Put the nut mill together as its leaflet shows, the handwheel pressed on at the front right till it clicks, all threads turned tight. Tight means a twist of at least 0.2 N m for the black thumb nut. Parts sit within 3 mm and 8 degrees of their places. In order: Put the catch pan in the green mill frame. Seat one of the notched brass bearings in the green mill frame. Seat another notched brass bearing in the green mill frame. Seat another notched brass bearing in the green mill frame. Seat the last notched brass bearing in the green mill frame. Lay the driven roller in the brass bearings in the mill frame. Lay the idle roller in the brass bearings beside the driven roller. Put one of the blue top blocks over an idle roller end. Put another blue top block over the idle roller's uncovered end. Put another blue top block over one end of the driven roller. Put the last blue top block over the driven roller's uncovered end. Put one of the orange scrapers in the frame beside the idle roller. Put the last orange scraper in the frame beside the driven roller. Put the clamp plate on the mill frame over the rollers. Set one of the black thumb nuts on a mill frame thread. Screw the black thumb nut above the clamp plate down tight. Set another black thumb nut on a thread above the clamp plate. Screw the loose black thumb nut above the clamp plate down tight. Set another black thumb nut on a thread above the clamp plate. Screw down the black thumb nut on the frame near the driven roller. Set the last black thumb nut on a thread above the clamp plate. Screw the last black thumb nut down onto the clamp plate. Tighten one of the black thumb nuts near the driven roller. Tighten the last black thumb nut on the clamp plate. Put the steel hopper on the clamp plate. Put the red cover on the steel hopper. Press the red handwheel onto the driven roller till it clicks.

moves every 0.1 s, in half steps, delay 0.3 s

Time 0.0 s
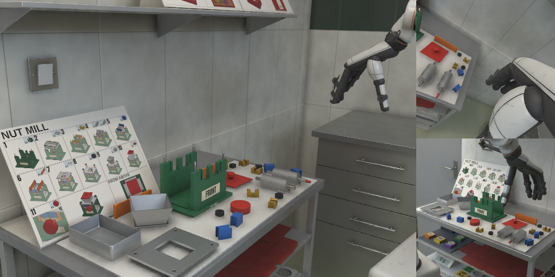C516 R618560573500600500430500572136t521485675i530648677m506649678r482650673l460647646e643495450

hold
B502505500
B508516500
B515530500
B519540500
B520542500
B517535500
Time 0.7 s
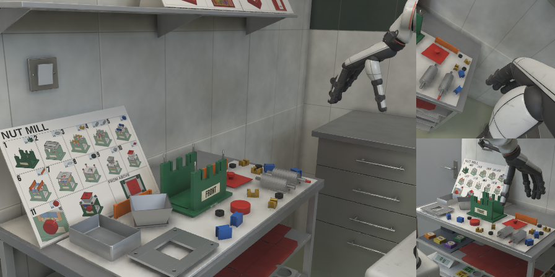C516 R612560571499600499430500572136t521484675i530648677m506649678r482650673l460647646e636495448

R504500501 B511522500
hold
hold
hold
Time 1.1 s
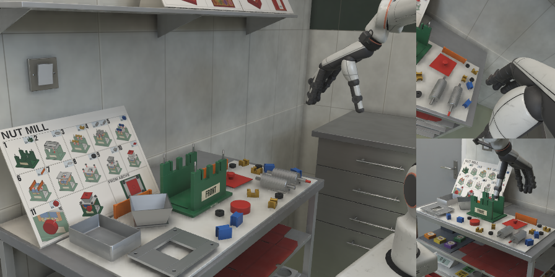C516 R595560566501600500430501572136t521484675i530648677m506649678r482650673l460647646e621495442

hold
hold
R500502500
R500514500e500514500
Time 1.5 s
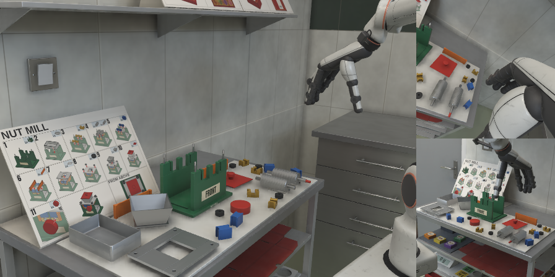C516 R596560566500600500430500572136t521484675i530648677m506649678r482650673l460647646e621495443

R500530500e500532500
R501544498e500542500
R501550498e500542500
R500548500e500540500
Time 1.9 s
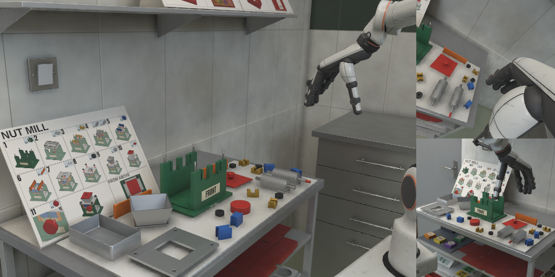C516 R596564566500600500430500572136t521484675i530648677m506649678r482650673l460647646e621498443

R500540500e500540500
R500532500e500540500
R501518498e501534498
hold
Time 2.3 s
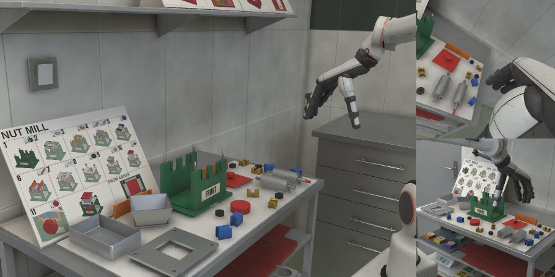C516 R596574566500600499430501572136t521484675i530648677m506649678r482650673l460647646e621507443

hold
R500500500
hold
hold
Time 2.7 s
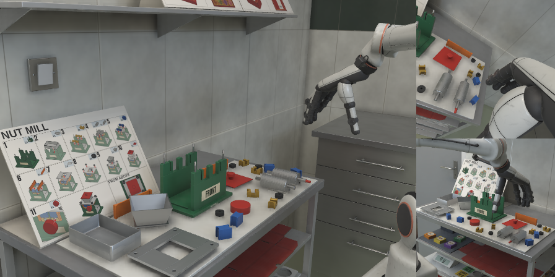C516 R596576566500600500430500572136t521484675i530648677m506649678r482650673l460647646e621511442

hold
Ri501500500m501500500r500485502l500497502
Ri503500500m502500500r501441491l502469509
Rm503500500r502416458l509424494
Ri503501500r503428424l511413455
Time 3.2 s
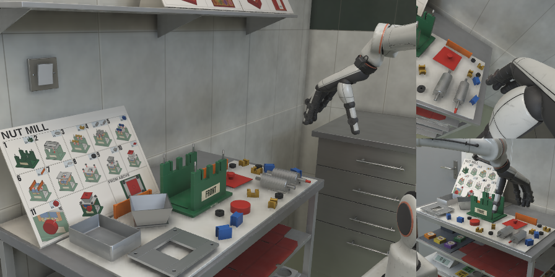C516 R596576566500600500430500572136t521484675i530648677m506649678r482647673l460647646e621511442

Rr501466433l506444432
Rr501493469l502483451
Rr501500496l501500480
Ri500499500r501501496l501501494
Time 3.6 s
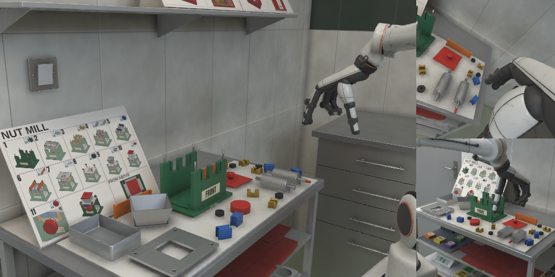C516 R596576566500600500430500572136t521484675i534649677m509649678r485557604l470553609e621511442

R488496493t500506502i500494501m500494500l501502494
R468490484500498500500t500511502i500489501m500488500
R439492469t500511501i500492499m500488500
R411498457499498502500t500511500i500496498m500488500
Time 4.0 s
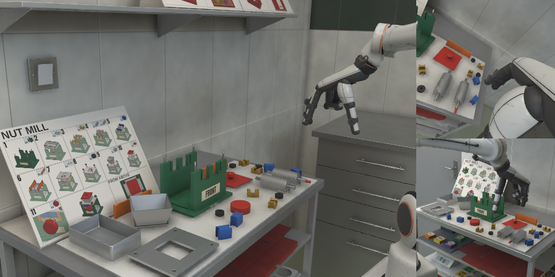C516 R595576565500600499430500572136t521485675i533643679m509648678r486557595l470555586e621511442

R397506450501496503500t500509499i500495498m500488500
R392510446501496503500t500511500i500490500m500488500
R390510445501496504500t500512500i500488500m500488500
R390512445t500512500i500487500m500488500
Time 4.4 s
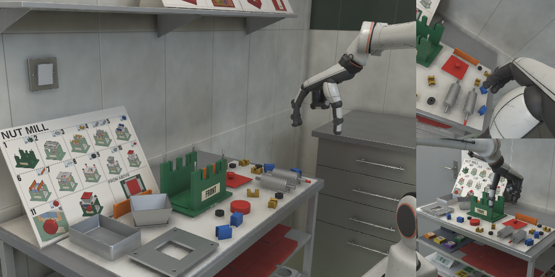C516 R578576557500600499429501570111t522500677i533634678m509632678r486557594l470556584e624512436

R390514445499496504500t500511500i500488500m500488500
R390514445499496504500t500510500i500488500m500488500
R389512447500496506500t500510500i500488500m500488500
R389512447500496506500t500510500i500488500m500488500
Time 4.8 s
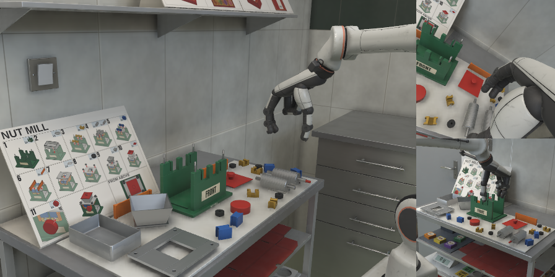C516 R554579545500600499427500569081t522514677i533618678m509616678r486557594l470556584e630512435

R391512448t500509500i500488500m500488500
R389514447501496504500t500509500i500488500m500488500
R390512445500496506500t500510500i500488500m500488500
R390514445498496506500t500510500i500488500m500488500
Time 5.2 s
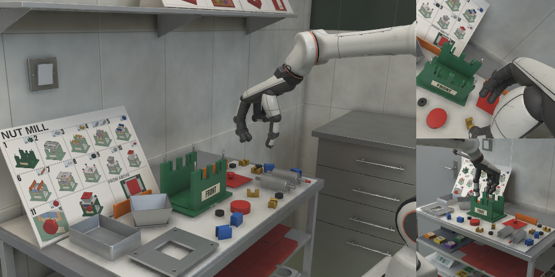C516 R530581534499600499426500567054t522526677i533602678m509601678r486557594l470556584e631511442

R393512449499496504500t500511500i500495500m500495500
R391514448499496504500t500511500i500494500m500496500
R391512448500496506500t500500499i500498500
R389514447t500509497i499492498m500493497r500500498l500500498
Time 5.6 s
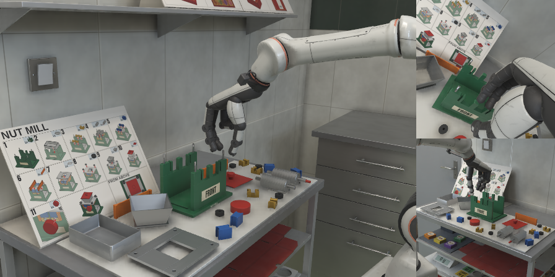C516 R506584522498600499424499565029t522538677i533589678m509587678r486557594l470556584e624510450

R393512449498496506500t500502500i500499500m500499500r500499500l500499500
R391514448
R393512449501496504500t500500502i501502501r500500501
R391514448501496504500t500504499i500497499m500498499
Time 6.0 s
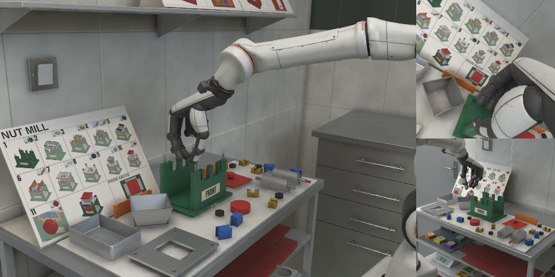C516 R483587511496600499422498563015t522547675i533583677m509583676r486557593l470556583e610511457

R391512448t501516495i499492497m500492496r500501497l501501497
R391514448498498506500t500501500i500501500m500501500r500501500l500501500
R393514449498496506500r500500501
R394516451501496504500t499492503l500500502
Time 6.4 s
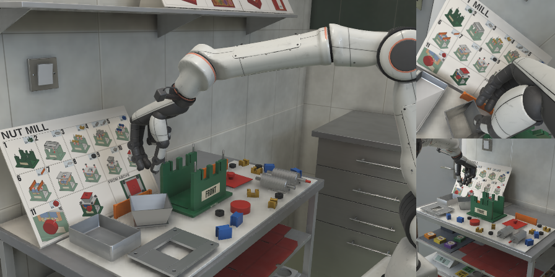C516 R459590499496600499421497561010t522551675i533582677m509582677r486557593l470555584e591516459

R395520449501496504500m500501501
R399528451
R420534463500498506500
R449538477500498506500
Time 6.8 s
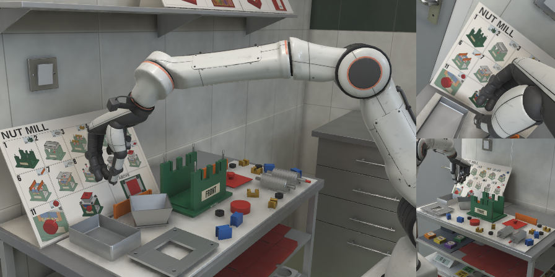C516 R435594488495600498419497559016t521548677i534585678m509585678r486557594l469556584e571526459

R477526492
R492512499
hold
hold
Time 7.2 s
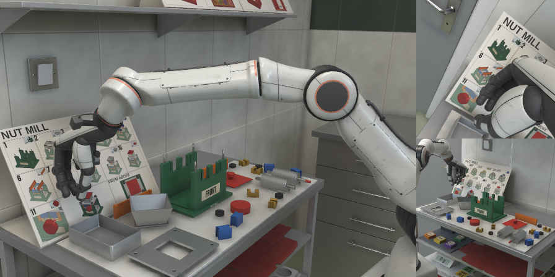C516 R423602481493600498419496558016t521548677i534585678m509585678r486557594l469556584e561534458

hold
hold
R504498501
R506496502
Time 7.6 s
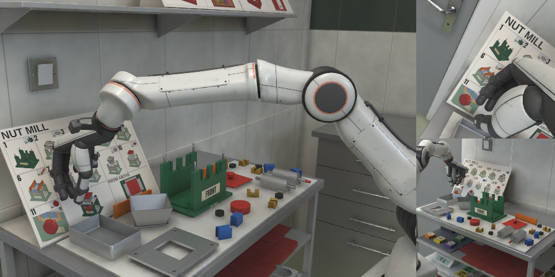C516 R422602482492600498419495558016t521548677i534585678m509585678r486557594l469556584e561534458

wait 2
R504496501
hold
R504500499
R503522499
R502544501
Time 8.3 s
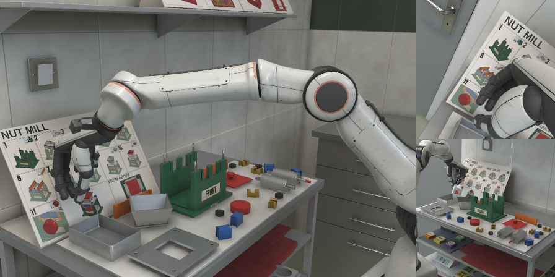C516 R423602482492600498419495558016t521548677i534585678m509585678r486557594l469556584e561534458

R502556501
R504552499
R504530499
R503508499
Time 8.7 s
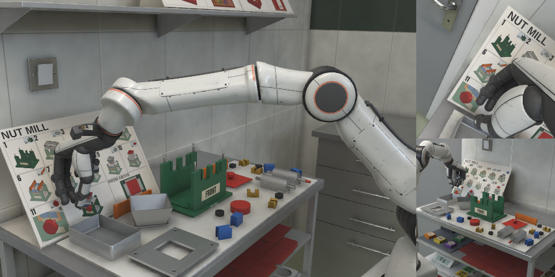C516 R423609482493600498419495558016t521548677i534585678m509585678r486557594l469556584e560534458

hold
hold
hold
R504510506
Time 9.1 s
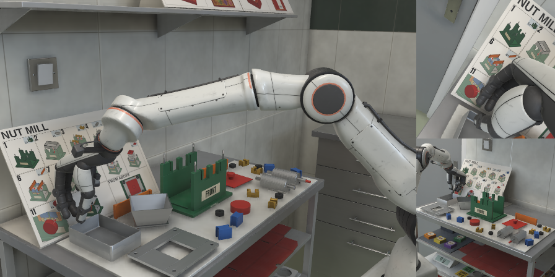C516 R423614482492600498419495558016t521548677i534585678m509585678r486557594l469556584e560535458

R505526508502500501500
R504538506
R502536501
R502520501
R504504501
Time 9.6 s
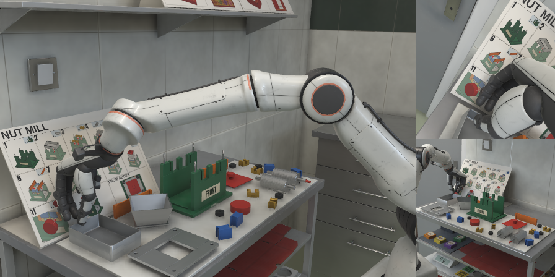C516 R423619483492600499419494558016t521548677i534585678m509585678r486557594l469556584e559535458

hold
hold
Rt500504500i500498500m500497500
Rt500506500i500495500m500495500
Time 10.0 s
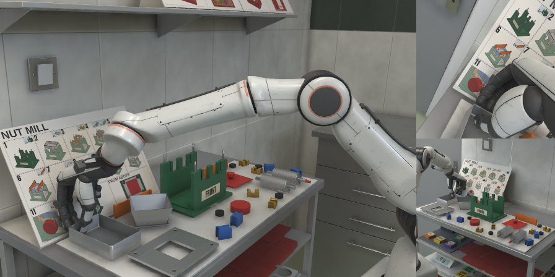C516 R423623483492600499419494558016t521548677i534585678m509585678r486557594l469556584e559536458

Rt500506500m500495500
Rt500506500i500495500m500494500
Rt500505500i500495500m500494500
Rt500505500i500495500m500494500
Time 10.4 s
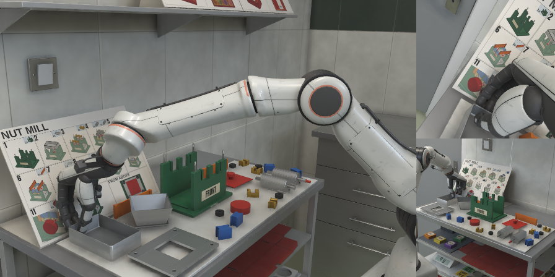C516 R423623483492600499419494558007t521553677i534581678m509581678r486557594l469556584e559536458

R503494499t500500499i500495500m500499499
R503476499t501509497i499497499m500496498r500500499
R503454499t502524491i497491496m499489494r500500496l501500497
R502436501t504538484i496486493m499483491l501501496
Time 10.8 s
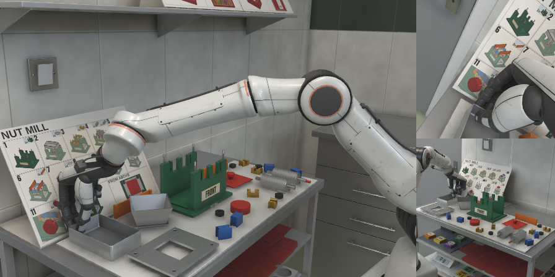C516 R423622483492600499419494558000t521555678i534577678m509576679r486557594l469556584e559536458

R502428501t505540482i496483492m499481490r500500496
R504416501499506497500r500500496l501501496
R507400505499514497500r500500496
R514386514497520497500r500501496l501501497
